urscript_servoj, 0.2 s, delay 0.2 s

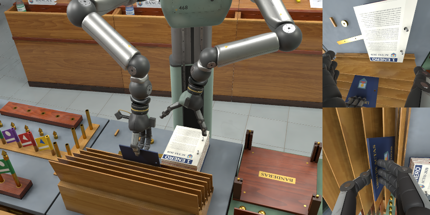R joints 100 36 -122 93 -60 -12 -13, 624 -266 237, 29 -12 -95, -88 35 -31, 4, tips 0 -11 145, 23 10 147, 0 11 146, -23 11 147. L joints 74 14 -97 103 -61 -29 47, 459 -92 194, 22 -32 -92, 55 82 -15, 126, tips 0 92 134, 23 -90 136, 0 -90 136, -23 -90 136. Torso joints 889. Base. Camera 1560 -166 1165, -78 -1 -62, 4 100 -6
servoj([1.7422, 0.6364, -2.1254, 1.6281, -1.0456, -0.2049, -0.2215]) # right
rq_move(246) # right
set_thumb([0.000, -0.011, 0.145]) # right
set_index([0.023, 0.010, 0.147]) # right
set_middle([0.000, 0.011, 0.146]) # right
set_ring([-0.023, 0.011, 0.147]) # right
servoj([1.2838, 0.2465, -1.6930, 1.7933, -1.0627, -0.5062, 0.8217]) # left
rq_move(0) # left
set_thumb([0.000, 0.092, 0.134]) # left
set_index([0.023, -0.090, 0.136]) # left
set_middle([0.000, -0.090, 0.136]) # left
set_ring([-0.023, -0.090, 0.136]) # left
set_torso([0.889])
set_base([0.000, 0.000, 0.0000])

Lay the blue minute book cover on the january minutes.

servoj([1.7632, 0.6450, -2.1163, 1.6466, -1.0691, -0.1885, -0.2134]) # right
rq_move(255) # right
set_thumb([0.000, 0.006, 0.136]) # right
set_index([0.023, 0.001, 0.143]) # right
set_middle([0.000, 0.000, 0.142]) # right
set_ring([-0.023, 0.000, 0.142]) # right
servoj([1.3020, 0.5280, -1.6725, 2.1567, -0.6332, -0.6558, 0.4128]) # left
set_index([0.023, -0.091, 0.136]) # left
set_middle([0.000, -0.091, 0.136]) # left
set_base([0.000, 0.000, -0.0002])
